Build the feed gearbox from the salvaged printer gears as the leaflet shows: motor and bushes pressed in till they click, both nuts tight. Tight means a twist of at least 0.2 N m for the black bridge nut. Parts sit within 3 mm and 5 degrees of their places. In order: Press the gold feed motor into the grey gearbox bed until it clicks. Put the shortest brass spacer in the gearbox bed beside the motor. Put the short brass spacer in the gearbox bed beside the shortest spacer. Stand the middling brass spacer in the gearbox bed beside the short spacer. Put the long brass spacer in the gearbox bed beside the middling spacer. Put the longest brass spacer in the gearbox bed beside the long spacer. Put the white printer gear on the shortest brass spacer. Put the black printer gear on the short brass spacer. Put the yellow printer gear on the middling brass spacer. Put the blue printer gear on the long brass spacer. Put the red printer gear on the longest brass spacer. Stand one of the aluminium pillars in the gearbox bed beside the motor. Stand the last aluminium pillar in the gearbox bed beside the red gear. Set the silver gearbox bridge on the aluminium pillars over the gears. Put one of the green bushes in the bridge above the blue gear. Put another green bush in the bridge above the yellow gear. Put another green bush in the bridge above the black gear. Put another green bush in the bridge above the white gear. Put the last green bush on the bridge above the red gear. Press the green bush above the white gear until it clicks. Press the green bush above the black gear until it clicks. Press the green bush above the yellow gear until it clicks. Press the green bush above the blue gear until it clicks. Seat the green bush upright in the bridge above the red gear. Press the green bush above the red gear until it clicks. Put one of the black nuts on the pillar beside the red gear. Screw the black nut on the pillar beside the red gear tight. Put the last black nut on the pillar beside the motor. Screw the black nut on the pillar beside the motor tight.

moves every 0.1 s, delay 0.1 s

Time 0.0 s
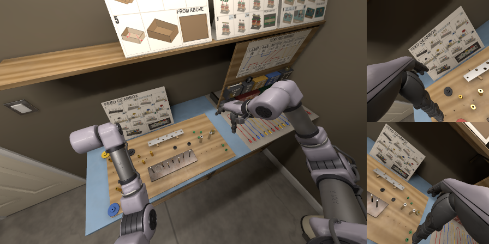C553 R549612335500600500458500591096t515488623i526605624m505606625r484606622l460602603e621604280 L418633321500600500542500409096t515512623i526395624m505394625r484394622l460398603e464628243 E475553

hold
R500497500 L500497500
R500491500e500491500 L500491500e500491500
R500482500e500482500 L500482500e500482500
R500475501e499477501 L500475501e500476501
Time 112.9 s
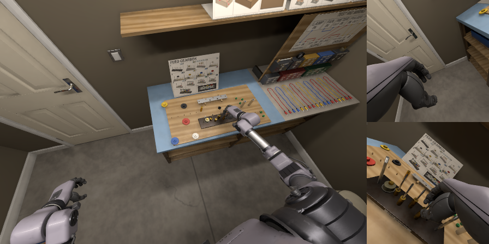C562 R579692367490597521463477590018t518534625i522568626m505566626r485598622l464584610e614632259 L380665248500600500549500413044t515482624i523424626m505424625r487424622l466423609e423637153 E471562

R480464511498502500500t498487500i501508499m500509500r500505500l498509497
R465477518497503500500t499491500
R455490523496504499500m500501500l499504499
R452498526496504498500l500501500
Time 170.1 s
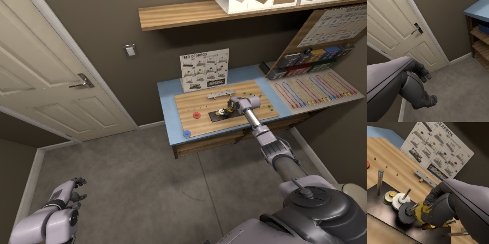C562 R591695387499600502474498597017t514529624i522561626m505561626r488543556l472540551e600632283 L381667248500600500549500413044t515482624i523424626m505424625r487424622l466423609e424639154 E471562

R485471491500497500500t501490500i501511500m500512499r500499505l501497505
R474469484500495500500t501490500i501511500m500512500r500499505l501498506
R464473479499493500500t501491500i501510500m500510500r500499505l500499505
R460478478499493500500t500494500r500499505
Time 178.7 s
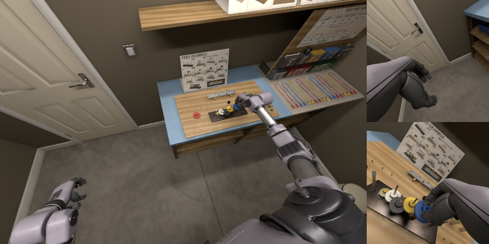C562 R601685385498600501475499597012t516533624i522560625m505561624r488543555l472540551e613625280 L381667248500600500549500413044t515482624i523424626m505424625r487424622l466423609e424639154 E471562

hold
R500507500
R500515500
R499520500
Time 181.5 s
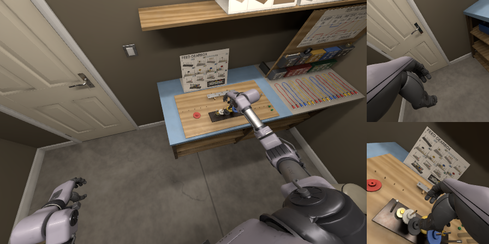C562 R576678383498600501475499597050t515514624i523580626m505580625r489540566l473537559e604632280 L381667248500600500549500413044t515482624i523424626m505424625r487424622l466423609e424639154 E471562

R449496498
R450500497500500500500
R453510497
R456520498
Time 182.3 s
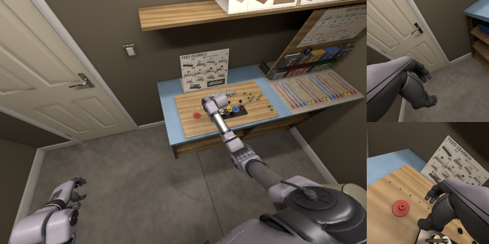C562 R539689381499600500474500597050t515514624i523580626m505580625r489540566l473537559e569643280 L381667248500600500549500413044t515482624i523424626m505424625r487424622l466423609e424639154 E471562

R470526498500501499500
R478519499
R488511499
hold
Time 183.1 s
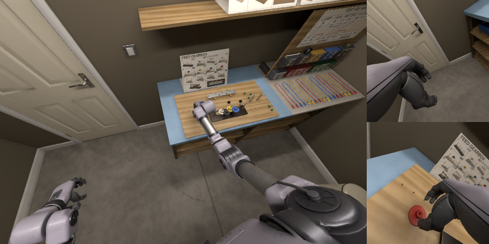C562 R527699380500600500475500597050t515514624i523580626m505580625r489540566l473537559e555643279 L381667248500600500549500413044t515482624i523424626m505424625r487424622l466423609e424639154 E471562

R501522500m500495500
R500517501t500505500i499495500m500495500
R500513500t500504500i499494500m500495500
R500509500t500504500m500495500
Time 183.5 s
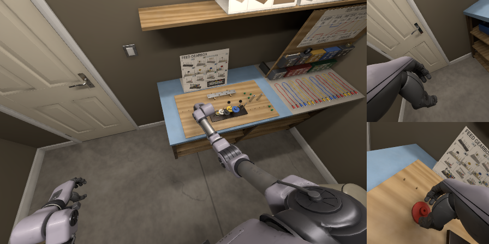C562 R527708380500600500475500597039t515519624i523574626m505574625r489540566l473537559e554642280 L381667248500600500549500413044t515482624i523424626m505424625r487424622l466423609e424639154 E471562

Rt500504500
R500502500t500503499i500497499m500498499
R500501500t500511498i500494499m500495499r500500498l500501498
Rt499500500i500499500m500499500r500500501l500501500
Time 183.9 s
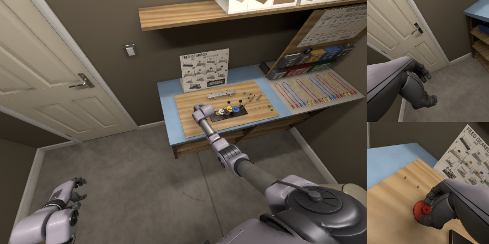C562 R527710380500600500475500597030t515524624i522569625m505569625r489540566l473537559e553642281 L381667248500600500549500413044t515482624i523424626m505424625r487424622l466423609e424639154 E471562

Rt500505499i500498499m500497499r500500499l500500499
Rt500496501i500503501m500502501r500500501l500500501
Rt500499501i500499501m500499501
R501502500t500502501i500498501m500497501l500500501
R501503500t500504500i499494500m500495500
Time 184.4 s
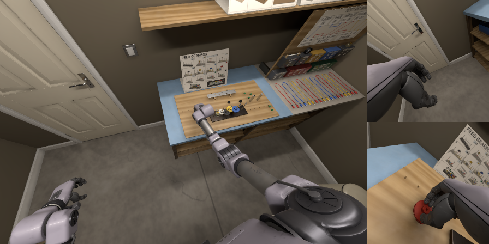C562 R527710380500600500475500597027t515526624i522567626m505568626r489540566l473538559e553642281 L381667248500600500549500413044t515482624i523424626m505424625r487424622l466423609e424639154 E471562

Rt500506500i499493500m500494500
Rt500505500i499494500m500494500
R500502499t500502500i499493500m500495500
Rt500499499i499493499m500494499
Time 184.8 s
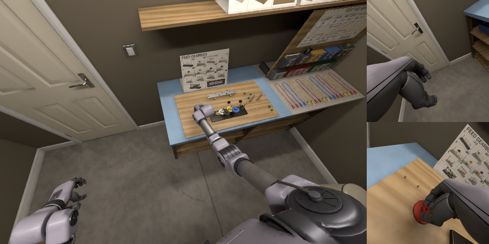C562 R527710381500600500475500597016t515530625i522561626m505561626r489540566l473538559e553642281 L381667248500600500549500413044t515482624i523424626m505424625r487424622l466423609e424639154 E471562

Rt500506498i500495498m500497498
Rt501517495i499493497m500495497r500500498l500500498
Rt503526492i499491496m500493496r500500497
Rt503526491i499490496m500492496l500500497
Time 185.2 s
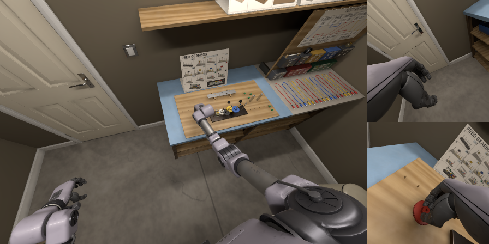C562 R527710381500600500475500597013t514530624i521558625m505559625r489540565l473538559e553642281 L381667248500600500549500413044t515482624i523424626m505424625r487424622l466423609e424639154 E471562

R500500499i499489496m500491496r500500497
R501489499t503523492r500500497l500500498
R504476497i499488495l500500498
R515467490r500500497l500500498
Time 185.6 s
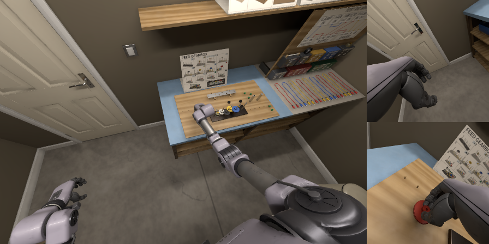C562 R528707380500600500475500597012t515532624i522559626m505559625r489540561l473538556e554642281 L381667248500600500549500413044t515482624i523424626m505424625r487424622l466423609e424639154 E471562

R527467481
R537470475500499500500i499488496r500501497l500501498
R540471472
R542473471
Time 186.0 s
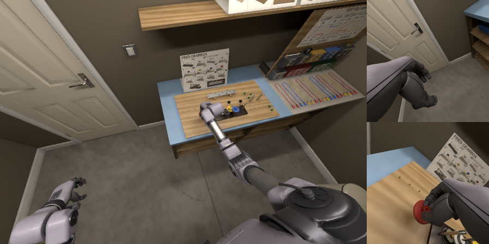C562 R539694373500600501474499597012t515532624i522559625m505559625r488541558l473538554e566647272 L381667248500600500549500413044t515482624i523424626m505424625r487424622l466423609e424638154 E471562

R543475470m500490495r500501499l500501498
R544477470
R542479471
R535485476r500501499l500501499
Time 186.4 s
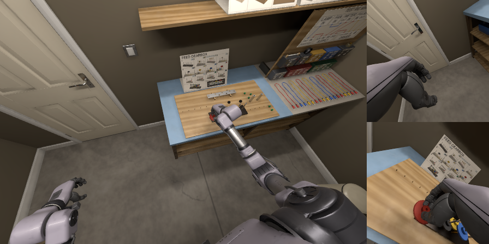C562 R556684360500600501474499597012t515532624i522559626m505559625r488542557l472539551e591646263 L381667248500600500549500413044t515482624i523424626m505424625r487424622l466423609e424638154 E471562

R526492482
R513497490
R505499496500500500500
hold
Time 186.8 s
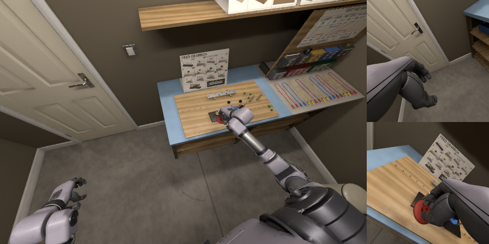C562 R565681354500600501474499597012t515532624i522559626m505559625r488543556l472540551e611638258 L381667248500600500549500413044t515482624i523424626m505424625r487424622l466423609e424638154 E471562

hold
B501499500
B502493500
B504481500
B506467500
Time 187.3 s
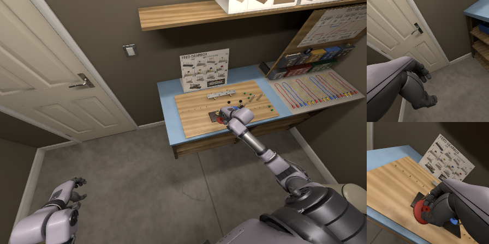C562 R565681354500600501474499597012t515532624i522559626m505559625r488543556l472540551e611638258 L381667248500600500549500413044t515482624i523424626m505424625r487424622l466423609e424639154 E471562

B509454500
B511444500
B512439501
B513437501
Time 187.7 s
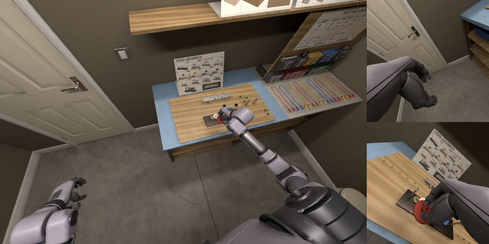C562 R568680354500600501475499597012t515532624i522559626m505559625r488543556l472540551e613637258 L383666249500600500549500413044t515482624i523424626m505424625r487424622l466423609e425638154 E471562

B513438500
B512442500
B511448500
B509458500
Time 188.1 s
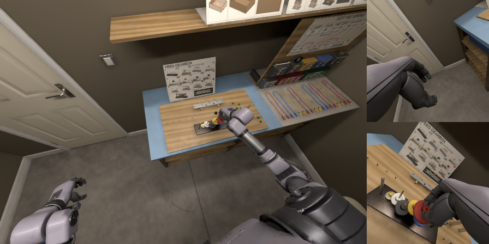C562 R569682353500600501474499597012t515532624i522559626m505559625r488543556l472540551e615639257 L385668247500600500549500413044t515482624i523424626m505424625r487424622l466423609e428640153 E471562

B506470500
B503485500
hold
hold
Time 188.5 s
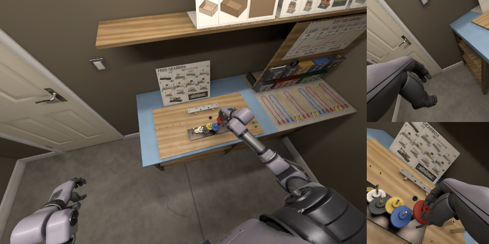C562 R565680354500600501474499597012t515532624i522559626m505559625r488543556l472540551e610637258 L381667248500600500549500413044t515482624i523424626m505424625r487424622l466423609e423638154 E471562

hold
hold
Rt504522492i499487495m500490496
hold
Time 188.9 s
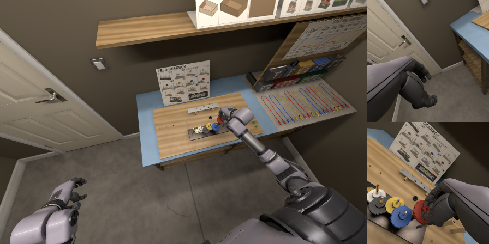C562 R564680354500600501474499597012t515532624i522559626m505559625r488543556l472540551e610637258 L380666247500600500549500413044t515482624i523424626m505424625r487424622l466423609e423638153 E471562

hold
R500503499500500501500
R500506497501500502500
R500507497
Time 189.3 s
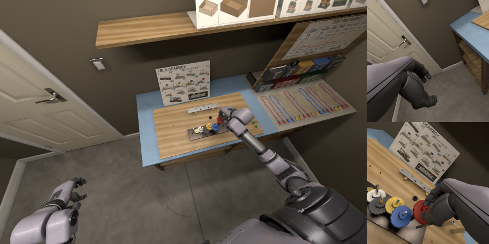C562 R564680354500600501474499597012t515532624i522559626m505559625r488543556l472540551e610637258 L380666247500600500549500413044t515482624i523424626m505424625r487424622l466423609e423638153 E471562

R500506499
R500505501
R500505500
R500505499
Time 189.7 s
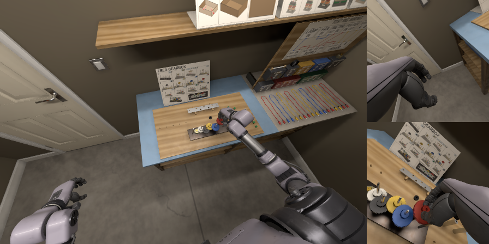C562 R564683353498600502474498597012t515532624i522559626m505559625r488543556l472540551e610638256 L380666247500600500549500413044t515482624i523424626m505424625r487424622l466423609e423638153 E471562

R500504500
R500503500
hold
hold
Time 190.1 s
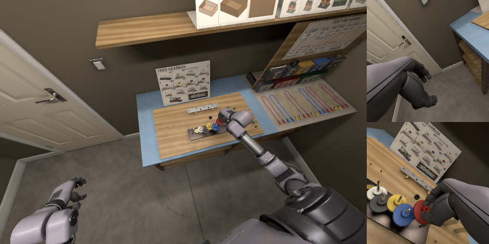C562 R564685353498600502474498597012t515532624i522559626m505559625r488543556l472540551e609639256 L380666247500600500549500413044t515482624i523424626m505424625r487424622l466423609e423638153 E471562

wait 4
R500500499
hold
hold
R499510500
R499520500
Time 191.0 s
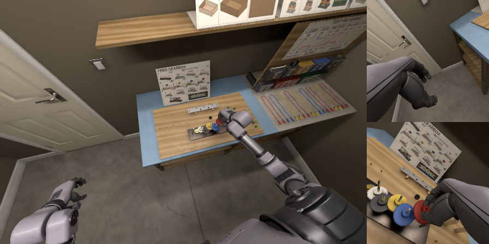C562 R564685353498600502474498597012t515532624i522559626m505559625r488543556l472540551e609639255 L380666247500600500549500413044t515482624i523424626m505424625r487424622l466423609e423638153 E471562

R499519499
R500510500
hold
hold
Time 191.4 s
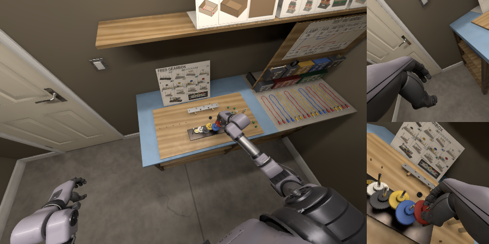C562 R564691353498600502474498597012t515532624i522559626m505559625r488543556l472540551e605641254 L380666247500600500549500413044t515482624i523424626m505424625r487424622l466423609e423638153 E471562

hold
R500501499t501511497i499493498m500495498
Rt499500500i500499500m500499500
Rt500499500i500501500m500501500
R500500500
R500499500t501499500i500501500m500501500
R500496500
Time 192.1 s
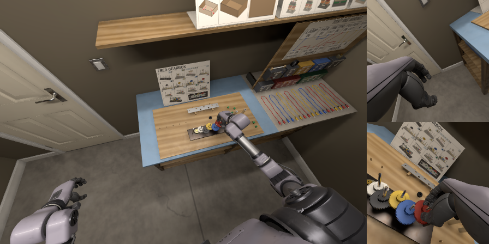C562 R564691353498600502474498597016t515530624i522561626m505561626r488543556l472540551e605642254 L380666247500600500549500413044t515482624i523424626m505424625r487424622l466423609e423638153 E471562

R500486500t500495500i500505500m500505500
R502476501500501500500t500492500i501509499m500510499r500498505l500499504
R511467507501502500500t500490500i501511499m500513499r500499505l501497505
R520466513501504500500t500490500i501512500m500512500r500499505l501498506
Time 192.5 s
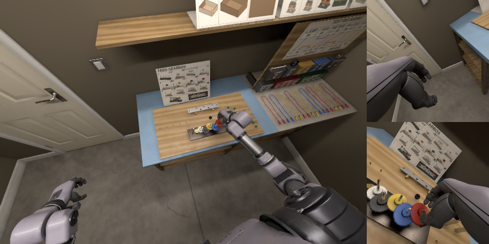C562 R564685353498600502475498597028t515524624i522567625m505568625r488541558l472540553e608639255 L380666247500600500549500413044t515482624i523424626m505424625r487424622l466423609e423638153 E471562

R532475520501506500500i501508500r500499506l500499505
R539490525501508500500t500497500
R543504527502509500500r500499504l500500502
R543511529503510500500
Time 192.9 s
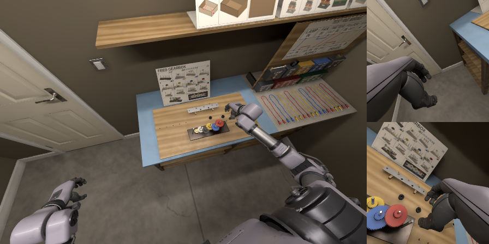C562 R578676362499600504484496599045t515516624i523577625m505577625r489540565l473538559e620627262 L380666247500600500549500413044t515482624i523424626m505424625r487424622l466423609e423638153 E471562

R542515527503510500500
R542515527503509499500
R535513522502507499500
R525510516502505500500
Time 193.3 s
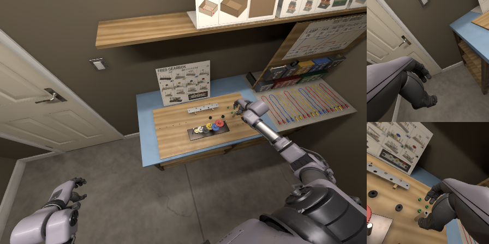C562 R596682373499600507497493600045t515517624i523577625m505577625r489540566l473538559e620625267 L380666247500600500549500413044t515482624i523424626m505424625r487424622l466423609e423638153 E471562

R513506508
hold
hold
hold
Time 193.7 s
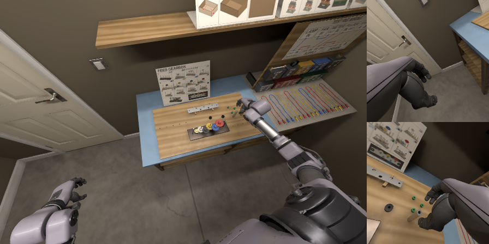C562 R600684376499600509500491600045t515517624i523577625m505577625r489540566l473538559e619625269 L380666247500600500549500413044t515482624i523424626m505424625r487424622l466423609e423638153 E471562

R500512502500501499500t500504500i500497500m500496500
R499523503t500505500i500495500m500495500
R498526502t500505500m500495500
R499521502t500504500i500495500m500495500
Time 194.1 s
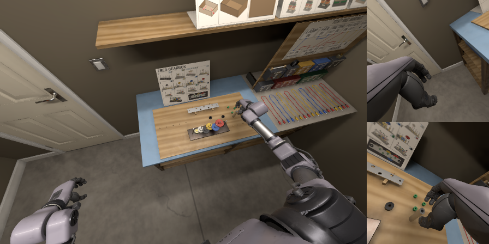C562 R600690377500600508501492600038t515520624i523574625m505573625r489540566l473538559e615629269 L380666247500600500549500413044t515482624i523424626m505424625r487424622l466423609e423638153 E471562

R500514502t500502500i500499500m500498500
R500509501t500507499i500497500m500496499r500500499l500500499
R501505501t500502500m500499500r500500501l500500501
R501503500t500503500m500498500r500501500l500500501
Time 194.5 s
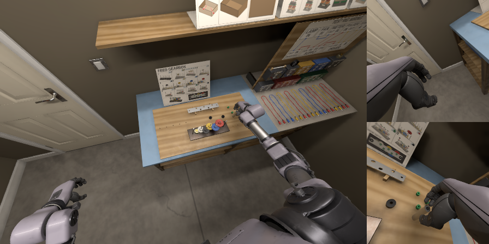C562 R600696378500600509501491600030t515525624i523570625m505569625r489540565l473538559e610633270 L380666247500600500549500413044t515482624i523424626m505424625r487424622l466423609e423638153 E471562

Rt500498500m500501500r500500501
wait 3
Rt500501500i500499500m500499500
Rt500504500i500496500m500496500
Ri500496500
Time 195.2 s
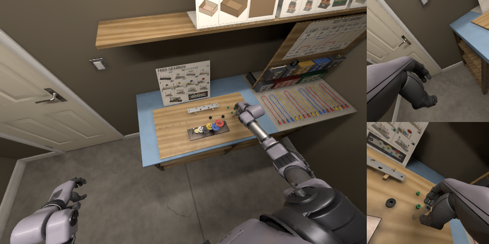C562 R600696378500600509501491600030t515524624i522569625m505570625r489540566l473538560e609633270 L380666247500600500549500413044t515482624i523424626m505424625r487424622l466423609e423638153 E471562

Rt500504500i500496500m500496500
Rt500503500i500495500m500495500
Rt500503500
Rt500503500i500495500m500495500
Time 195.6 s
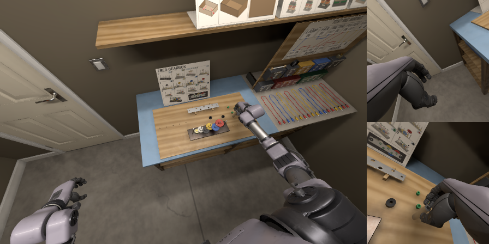C562 R600696378500600509501491600020t515529624i522564625m505565625r489540566l473538560e609633270 L380666247500600500549500413044t515482624i523424626m505424625r487424622l466423609e423638153 E471562

Rt500503500i500495500m500495500
Rt500503500i500495500m500495500
Rt499503500i500495500m500495500
Rt500502499i500498499m500499499
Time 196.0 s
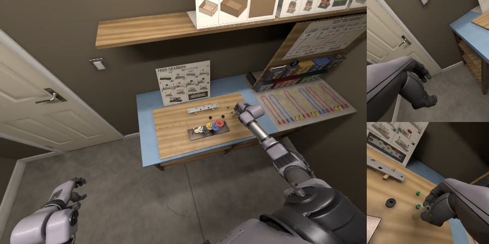C562 R600696378500600509501491600012t515531624i521558626m505559625r489540566l473538560e609633270 L380666247500600500549500413044t515482624i523424626m505424625r487424622l466423609e423638153 E471562

Rt501510497i500496498m500497498r500500498l500500498
Rt502518494i499493497m500493496r500500497
Rt502521493i499491497m500491496l500500497
Ri499490496r500500497
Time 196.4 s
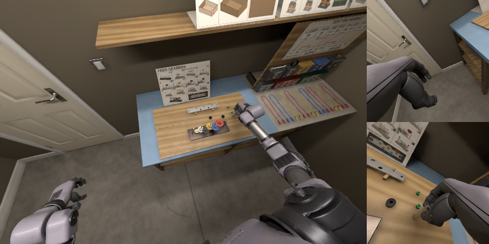C562 R600696378500600509501491600010t515533624i521557625m505558625r489540565l473538558e609633270 L380666247500600500549500413044t515482624i523424626m505424625r487424622l466423609e423638153 E471562

Ri499489496m500490496r500500497l500500498
R499493500l500500498
R499481500r500500497l500500498
R495471498500499500500
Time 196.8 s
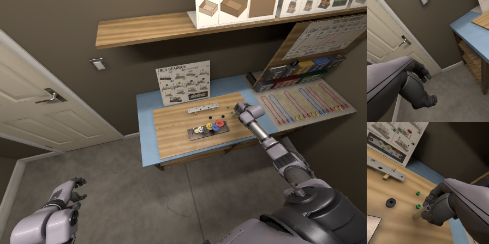C562 R600695378500600509501491600008t515534624i521557625m505557625r489540561l473538556e610633270 L380666247500600500549500413044t515482624i523424626m505424625r487424622l466423609e423638153 E471562

R485467493500497500500r500501497l500501498
R472469487500495500500
R463472483500493500500
R459476481499492500500t503519493r500501498l500501498
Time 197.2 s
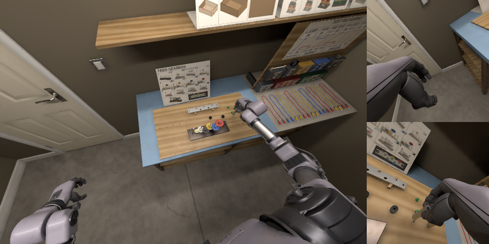C562 R594683375500600509497491600008t515534624i521557625m505557625r488541558l473539554e617628268 L380666247500600500549500413044t515482624i523424626m505424625r487424622l466423609e423638153 E471562

R457476480499492500500
R457477480499492500500
R458480480499492500500r500501499l500501499
R456481480499492500500
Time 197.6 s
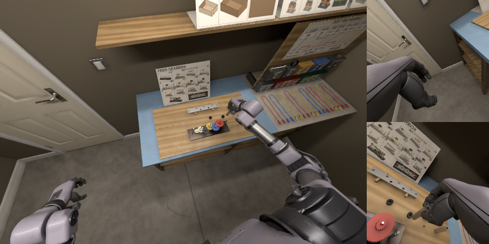C562 R577673367500600509487491599008t516534624i521557625m505557625r488542556l472539552e618628265 L380666247500600500549500413044t515482624i523424626m505424625r487424622l466423609e423638153 E471562

R455484479499492500500
R455487479499491500500
R454488479499491500500
R453489479500491500500
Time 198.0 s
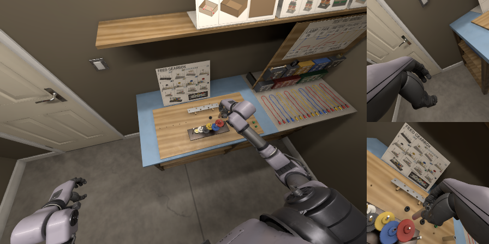C562 R559666358499600508475492597008t516534624i521557625m505557625r488543556l472540551e608637262 L380666247500600500549500413044t515482624i523424626m505424625r487424622l466423609e423638153 E471562

R453493479500492500500
R453496478499492500500
R453498478499491500500
R453500479500491500500
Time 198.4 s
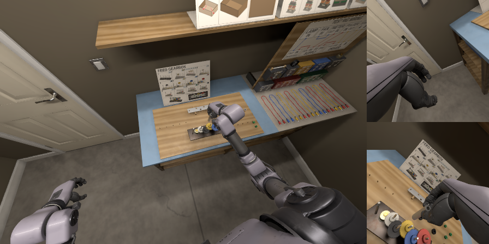C562 R540663349499600508464492593008t516534624i521557625m505557625r488543556l472540551e585649257 L380666247499600500549500413044t515482624i523424626m505424625r487424622l466423609e423638153 E471562

R454504479499492500500
R460507481499493500500
R469509485500494500500
R481508491500496500500
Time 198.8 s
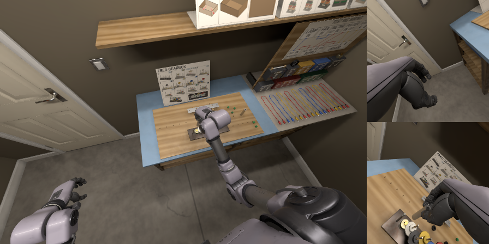C562 R521664340498600507453493588008t516534624i521557625m505557625r488543556l472540551e559654249 L380666247499600500549500413044t515482624i523424626m505424625r487424622l466423609e423638153 E471562

R492504496
hold
R500500500
hold
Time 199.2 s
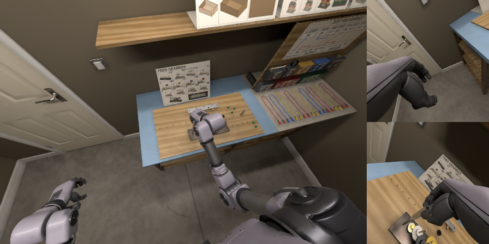C562 R516666338498600507450493586008t516534624i521557625m505557625r488543556l472540551e553654245 L380666247500600500549500413044t515482624i523424626m505424625r487424622l466423609e423638153 E471562

R500501500
R501505500
R501507501
R500506501
R500504500
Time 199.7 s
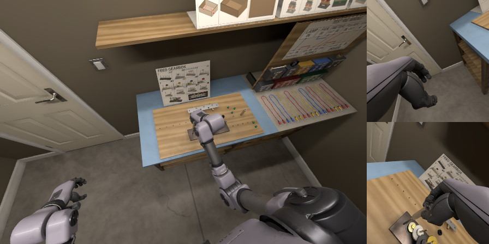C562 R516668338498600507450493586008t516534624i521557625m505557625r488543556l472540551e553654245 L380666247500600500549500413044t515482624i523424626m505424625r487424622l466423609e423638153 E471562

R500505500
R500504500
hold
hold
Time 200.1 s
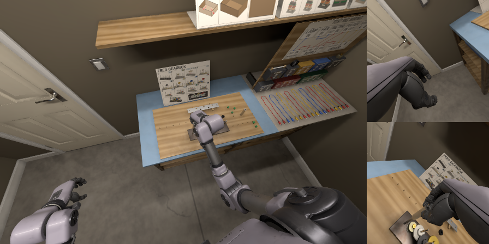C562 R516670338498600507450493586008t516534624i521557625m505557625r488543556l472540551e554654244 L380666247500600500549500413044t515482624i523424626m505424625r487424622l466423609e423638153 E471562

hold
R500504500
R500508500
R500510500
R500509500
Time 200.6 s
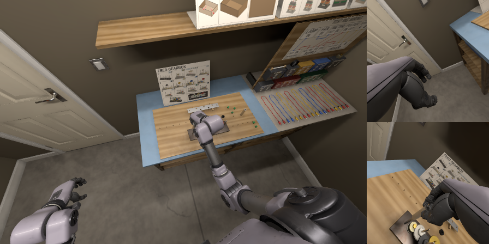C562 R516671338498600507450493586008t516534624i521557625m505557625r488543556l472540551e554654243 L380666247500600500549500413044t515482624i523424626m505424625r487424622l466423609e423638153 E471562

hold
hold
R500500500
hold
